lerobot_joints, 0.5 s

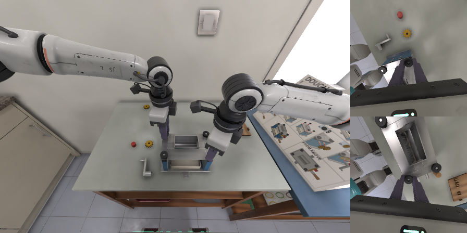R joints 82 40 -79 125 88 -98 27, 346 -129 132, 0 0 -100, 85 -53 0, 26. L joints 109 17 -111 97 -73 73 -25, 438 40 134, 1 -1 -100, 99 -17 1, 26. Torso joints 356. Base. Head 0 46. Camera 151 0 526, 70 0 -72, 0 -100 0
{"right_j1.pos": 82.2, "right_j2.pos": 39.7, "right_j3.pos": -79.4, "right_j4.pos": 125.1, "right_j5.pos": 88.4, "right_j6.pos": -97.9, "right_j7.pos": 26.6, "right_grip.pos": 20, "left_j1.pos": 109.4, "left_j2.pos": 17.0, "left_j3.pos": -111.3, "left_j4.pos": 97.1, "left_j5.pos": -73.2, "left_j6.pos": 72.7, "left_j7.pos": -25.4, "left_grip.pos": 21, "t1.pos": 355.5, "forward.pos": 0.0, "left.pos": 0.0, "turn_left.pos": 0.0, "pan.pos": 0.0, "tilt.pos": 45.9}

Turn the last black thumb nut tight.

{"right_j1.pos": 81.1, "right_j2.pos": 39.1, "right_j3.pos": -78.0, "right_j4.pos": 124.9, "right_j5.pos": 87.9, "right_j6.pos": -99.4, "right_j7.pos": 94.1, "right_grip.pos": 0, "left_j1.pos": 104.9, "left_j2.pos": 18.9, "left_j3.pos": -105.6, "left_j4.pos": 97.5, "left_j5.pos": -77.9, "left_j6.pos": 76.9, "left_j7.pos": -91.4, "left_grip.pos": 0, "t1.pos": 355.8, "forward.pos": 0.0, "left.pos": -0.1, "turn_left.pos": 0.0, "pan.pos": -0.2, "tilt.pos": 45.9}
